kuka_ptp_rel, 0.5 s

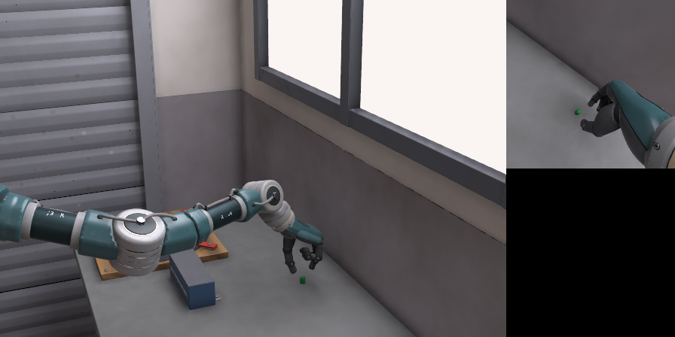R joints 72 27 -67 51 51 -58 31, 775 -202 50, 0 1 -100, 100 -10 0, 18, tips 15 23 125, 15 70 125, 6 44 74, -10 40 66, -22 39 60. Torso joints 634. Base. Camera 66 -1438 783, 41 85 -33, 90 -44 -2

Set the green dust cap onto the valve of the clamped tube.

PTP_REL {A1 -0.60, A2 -0.92, A3 -0.13, A4 -0.98, A5 -0.59, A6 0.87, A7 0.34}
